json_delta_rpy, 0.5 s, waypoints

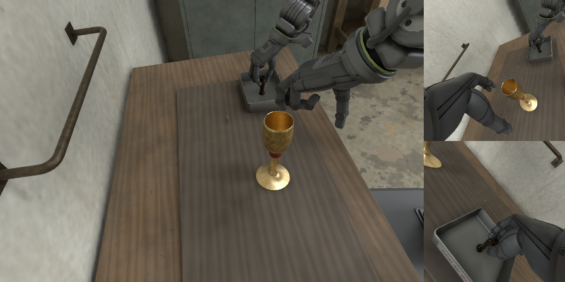R 554 -267 808, 0 0 -100, 93 36 0, 13, tips 13 27 105, 20 53 105, 5 52 105, -8 36 47, -18 35 42. L 514 108 1015, 1 1 -100, -82 57 0, 76, tips 12 5 104, 20 -83 106, 5 -83 106, -8 -34 56, -18 -33 50. Camera 625 433 1316, 11 -66 -74, -99 -5 -10

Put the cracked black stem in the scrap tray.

{"right": {"position": {"x": 0.0, "y": 0.0, "z": -0.5}, "grip": 0.37, "thumb": {"thumb_x": -0.1, "thumb_y": -9.9, "thumb_z": 0.0}, "index": {"index_x": 0.1, "index_y": 8.6, "index_z": 0.1}, "middle": {"middle_x": 0.0, "middle_y": 8.7, "middle_z": 0.0}, "ring": {"ring_x": 0.0, "ring_y": -2.0, "ring_z": 3.0}, "little": {"little_x": 0.5, "little_y": -0.8, "little_z": 0.4}}, "left": {"position": {"x": 0.2, "y": 0.0, "z": -0.1}, "thumb": {"thumb_x": 0.4, "thumb_y": -0.7, "thumb_z": 0.0}, "index": {"index_x": -0.3, "index_y": 0.7, "index_z": 0.0}, "middle": {"middle_x": 0.0, "middle_y": -0.4, "middle_z": -0.1}, "ring": {"ring_x": 0.0, "ring_y": -0.1, "ring_z": 0.1}, "little": {"little_x": 0.2, "little_y": 0.1, "little_z": -0.2}}}
